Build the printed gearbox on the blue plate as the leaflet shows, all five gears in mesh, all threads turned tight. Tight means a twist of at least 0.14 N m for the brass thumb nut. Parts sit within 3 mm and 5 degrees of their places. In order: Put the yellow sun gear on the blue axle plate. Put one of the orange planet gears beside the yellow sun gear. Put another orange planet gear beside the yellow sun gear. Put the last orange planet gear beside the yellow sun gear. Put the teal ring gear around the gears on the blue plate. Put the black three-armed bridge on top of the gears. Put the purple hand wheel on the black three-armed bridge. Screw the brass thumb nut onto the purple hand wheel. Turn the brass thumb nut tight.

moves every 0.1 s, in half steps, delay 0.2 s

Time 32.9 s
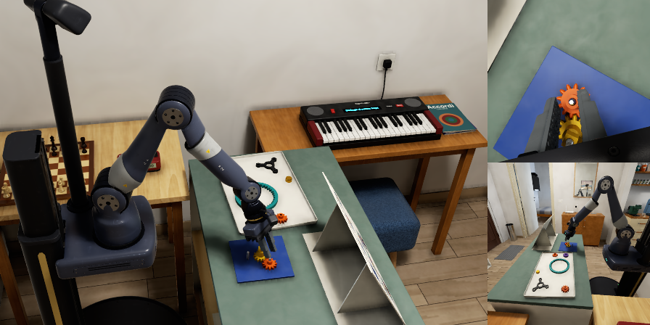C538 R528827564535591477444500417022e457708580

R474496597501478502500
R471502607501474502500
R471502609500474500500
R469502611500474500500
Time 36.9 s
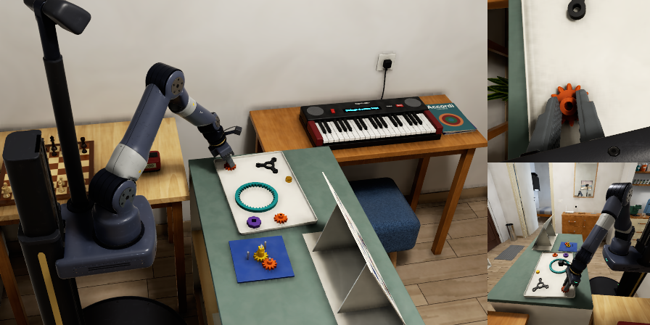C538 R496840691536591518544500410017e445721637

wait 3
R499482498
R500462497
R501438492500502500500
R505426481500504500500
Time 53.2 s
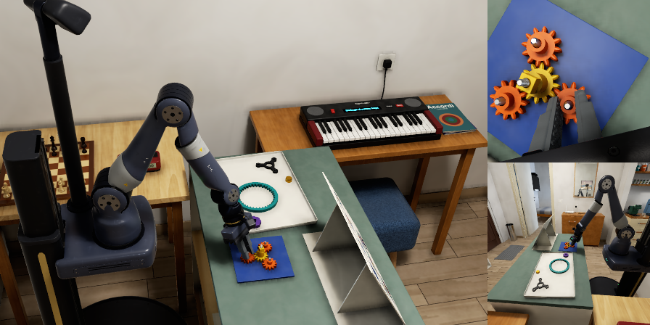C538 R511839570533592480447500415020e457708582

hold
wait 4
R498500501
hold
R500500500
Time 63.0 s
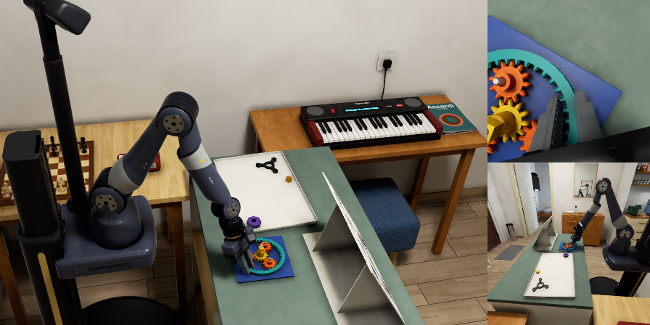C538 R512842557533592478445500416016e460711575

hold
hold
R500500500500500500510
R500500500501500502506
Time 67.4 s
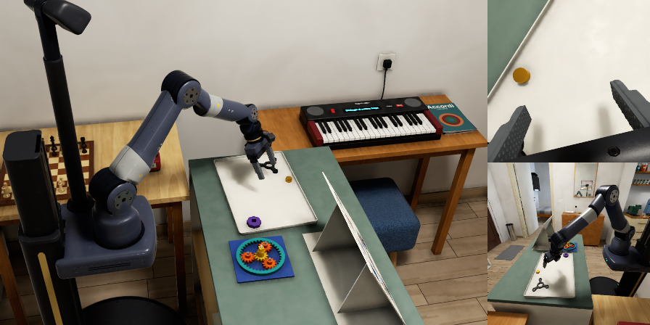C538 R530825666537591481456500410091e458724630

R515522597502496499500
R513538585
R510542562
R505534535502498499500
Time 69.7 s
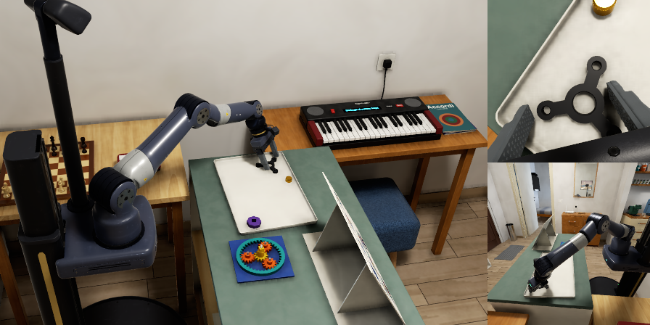C538 R536842697538591483459500409084e463754649

R499500498500500500500
R499500498500500500479
hold
hold
hold
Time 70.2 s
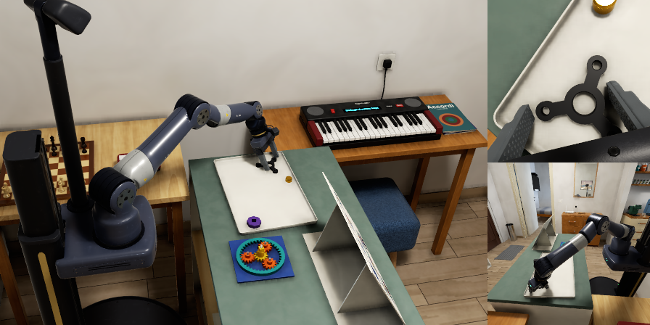C538 R536842697538591483459500409074e464755649

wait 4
R499484498
R499466496
R498438491
R498426481500498500500
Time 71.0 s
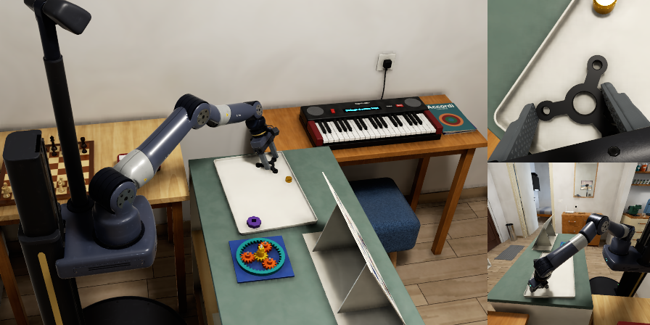C538 R536841697538591483459500409072e463753648

R496436457
R493458428500498500500
R491476407500498500500
R490486394500496500500
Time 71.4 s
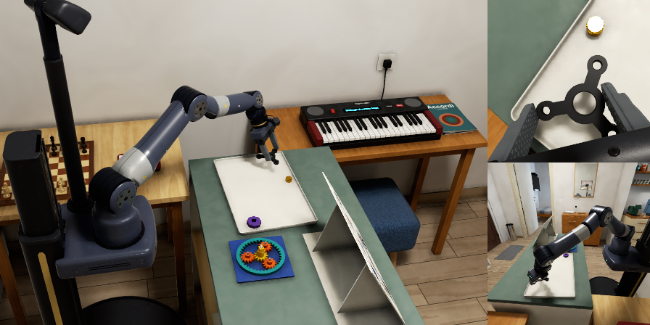C538 R536829693538591483460500408072e461744644

R489492392
R488492391498496501500
R488494391
R491494391500498500500
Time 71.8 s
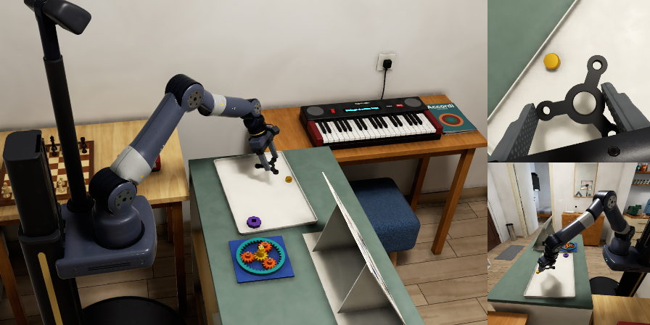C538 R534825671539591484462500407072e459727632

R491492391500496500500
R489492392500496500500
R488492391500496500500
R489492390
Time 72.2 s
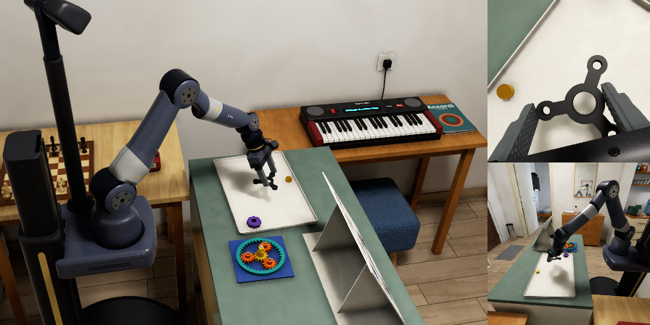C538 R531825648539591485465500406072e457717619

R491492391500498500500
R491494391498496501500
R489494392498496501500
R489494390499496498500
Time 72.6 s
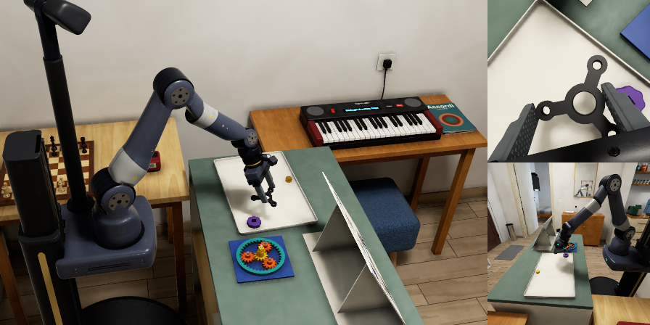C538 R529823624540591487467500406072e454709606

R489494390
R489494392500498500500
R490492394500496500500
R492494395500496500500
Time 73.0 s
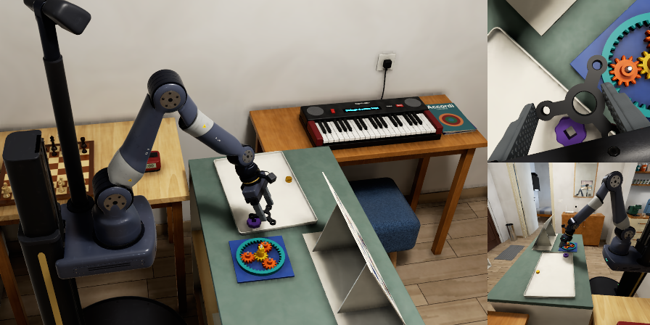C538 R526822601540591487470500405072e451705594

R493502415
R493514438497498500500
R496524467
R498528488500500500500
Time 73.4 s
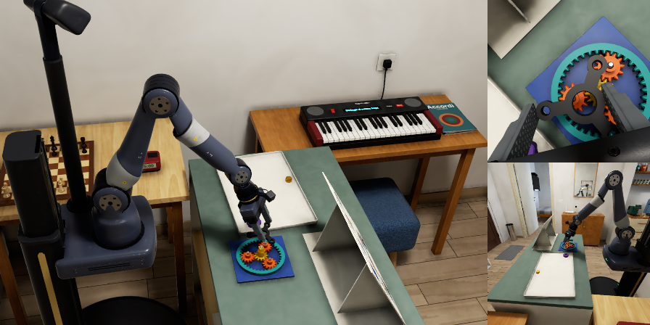C538 R524822580540591489473501404072e449703584

R499518498
hold
hold
hold
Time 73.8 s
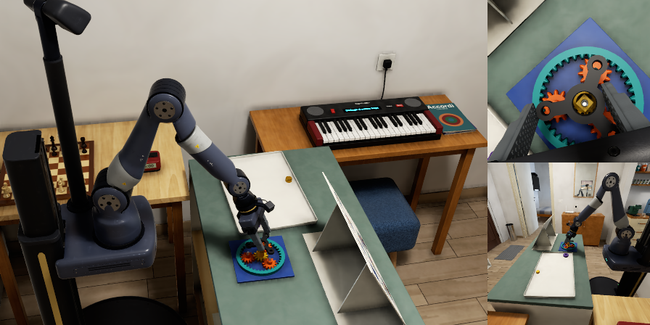C538 R524827575540591488473500404072e452705583

R499500498
hold
R499504498
R497508500
R497510500
R498510501
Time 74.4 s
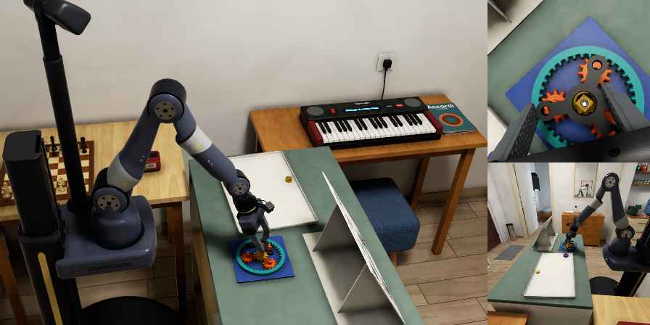C538 R524828575540591489473500404072e453706583

R500510500
R499510498
R499510498
R497510500
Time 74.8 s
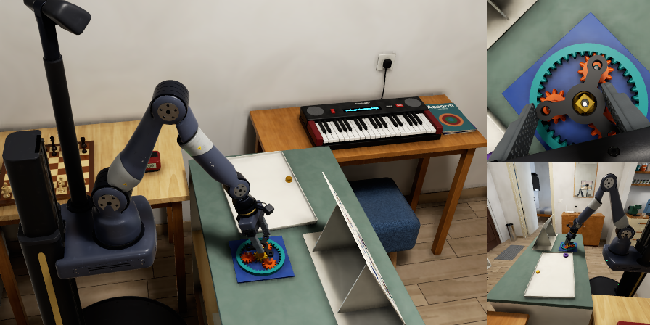C538 R524830576540591488473500404072e454706583

R497510500
R499510498
R500510500
R500508500
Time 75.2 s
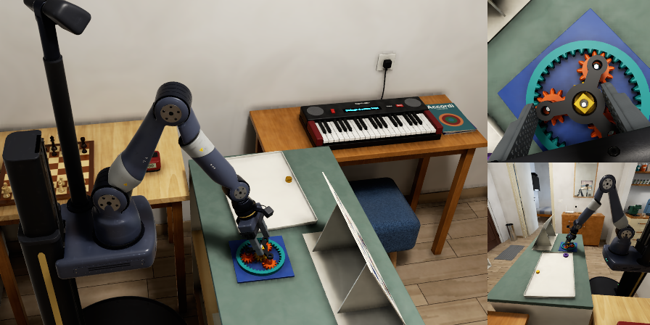C538 R524833576540591488473500404072e456707583

R500508500
R499510498
R499510498
R497510500
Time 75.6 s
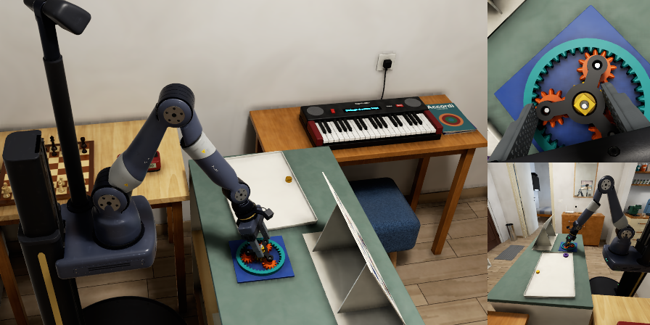C538 R524835576541591488473500404072e459709583

hold
R499498498
hold
hold
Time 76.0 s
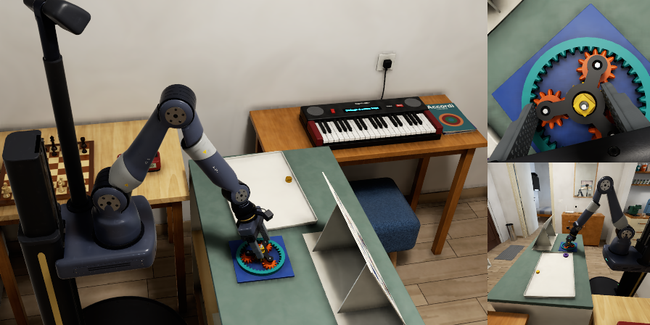C538 R524836576541591488473500404072e459709583

hold
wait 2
R497500500500500500510
R497500500500500500506
hold
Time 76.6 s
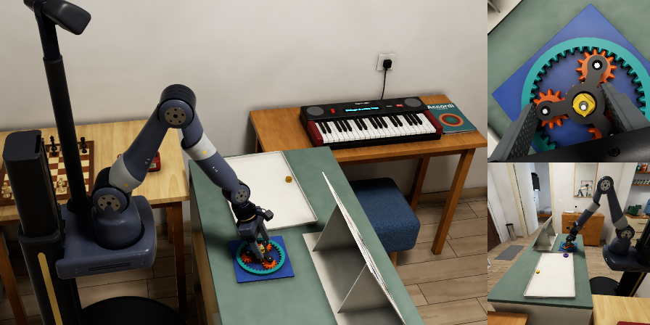C538 R524836575540591488473500404072e459709583

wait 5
R500500500
hold
hold
hold
R498486501
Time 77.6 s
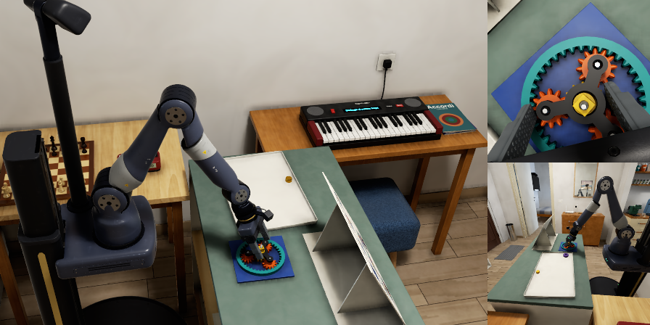C538 R524836576540591488473500404078e459709583

R498470501
R498448501
R498436504500502500500
R495450519500508500500
R492472540501516502490
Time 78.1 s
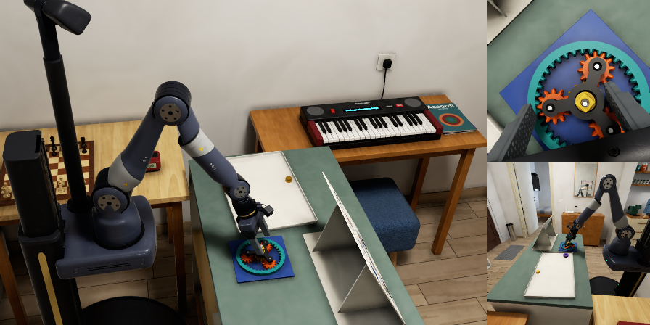C538 R524828576541591488473500404078e451705583

R488492564501524502500
R484506581503530503500
R483514589501534504500
R481518591501536504500
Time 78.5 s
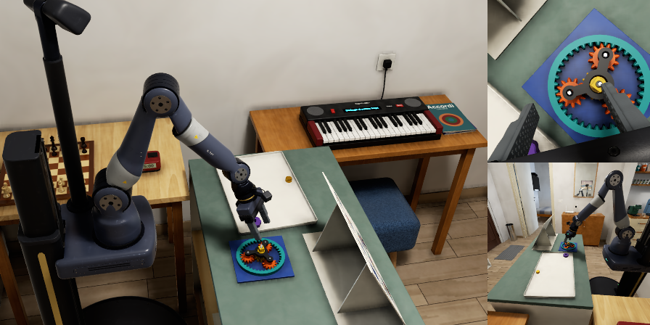C538 R522823587538591483460500408068e449704590

R482532585501534502500
R483546576503530500500
R488548554501520502500
R493536532501512502500
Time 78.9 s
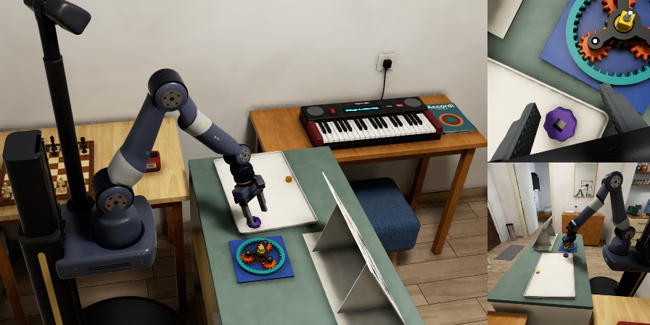C538 R519827604531592476440500420068e452707600

R496520514503506500500
hold
hold
hold
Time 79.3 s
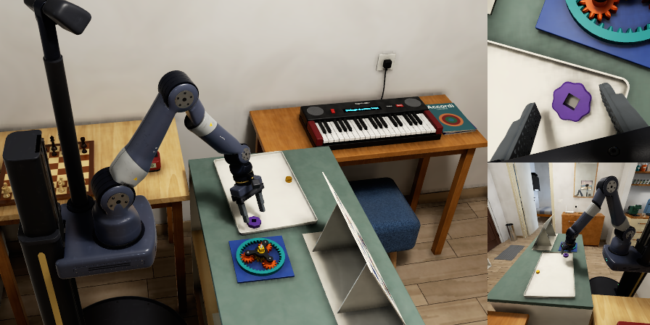C538 R517835612528592474431500427068e458712607

R499502498500500500493
R497508497
R497512497
R499516496501498502500
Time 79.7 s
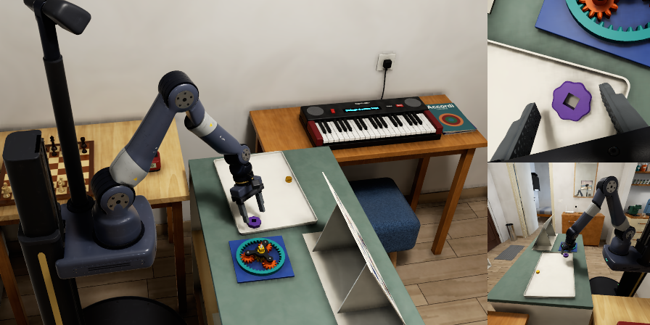C538 R517835612528592474432500427067e458712607

R500520497
R499522498500500500500
R499518498
R499512498
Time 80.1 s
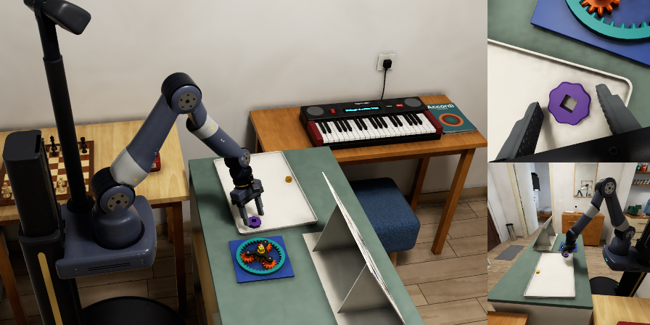C538 R517840612527593474432500427061e461715608

hold
hold
R499500498500500500479
hold
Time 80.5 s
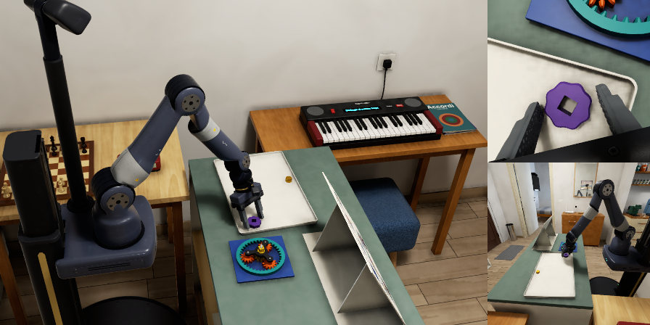C538 R517842612528593474432500427061e462716609

hold
hold
hold
hold
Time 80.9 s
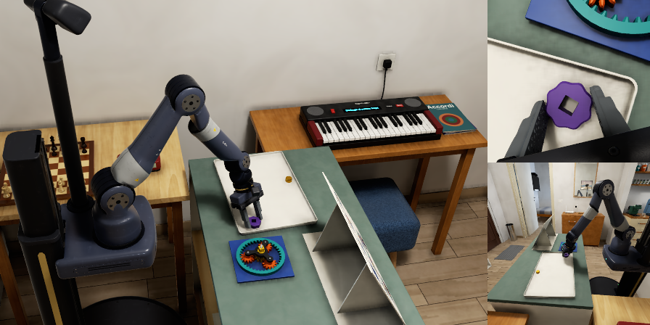C538 R517842612528593474432500427048e462716609

R499482498500500500490
R499464498
R499436498
R501416494
R502418477500496500500
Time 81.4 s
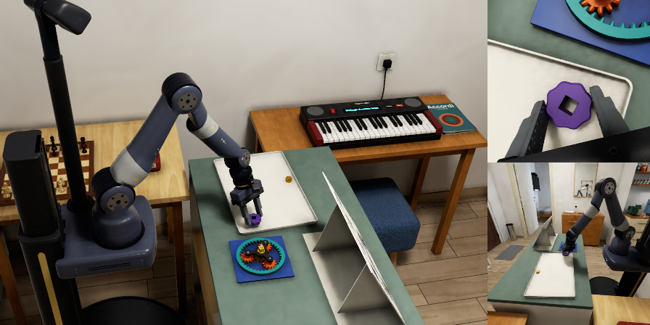C538 R517837612527593474432500427048e460714608

R506436454500490500500
R510462424502484499500
R512484405502482499500
R513494393500480500500
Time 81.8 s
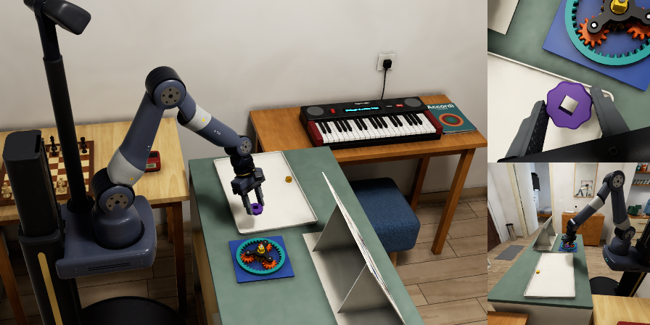C538 R518822605529593476436500423048e450706600

R513496393499478498500
R511500403499480498500
R511504416499482498500
R509514441499488498500
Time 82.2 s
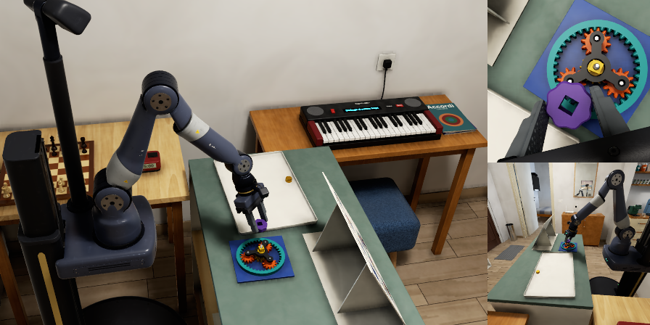C538 R520821583533593481449501414048e447703589

R503524466500494500500
R500518487
hold
hold
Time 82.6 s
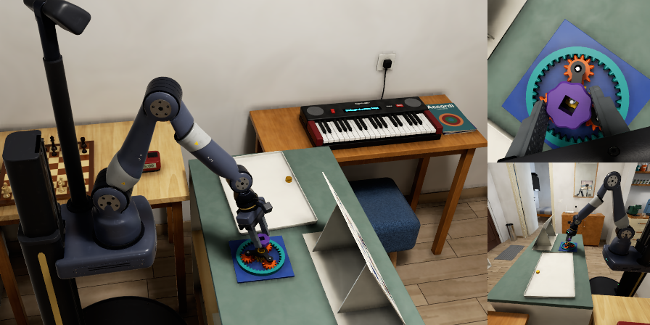C538 R522824572534593484455501411048e450704582

R498500501
R498504501
R498508501
R498510501
R498510501
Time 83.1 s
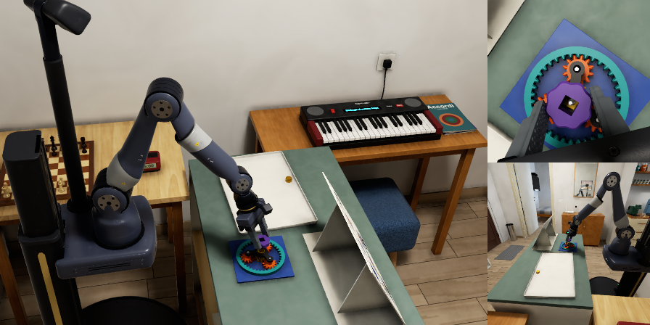C538 R522825572534593483455500411048e451704582

R497510500
R499508498
R499508498
R500508500
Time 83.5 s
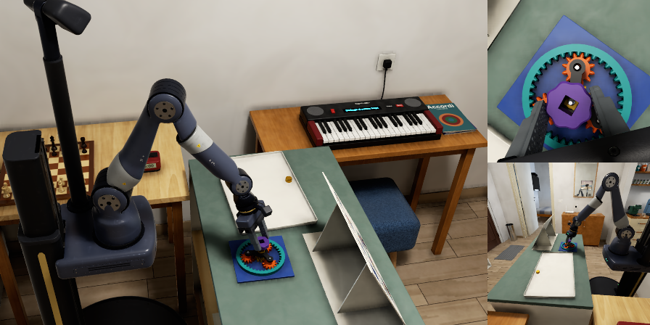C538 R522827572534593483455500411048e453705582

R498510501
R499510498
R499510498
R500510500
